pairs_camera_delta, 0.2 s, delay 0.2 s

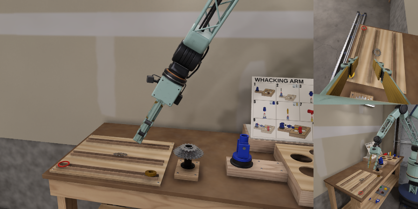R -58 109 973, -49 82 29, 13 -26 96, 60. Base. Camera 519, 1 -96 -27

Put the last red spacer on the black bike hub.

position x=-102 y=+4 z=+0 rotation rx=+0.5 ry=-0.5 rz=+1.1 grip=-1 | base forward=+0 left=+0 turn_left=+0.0
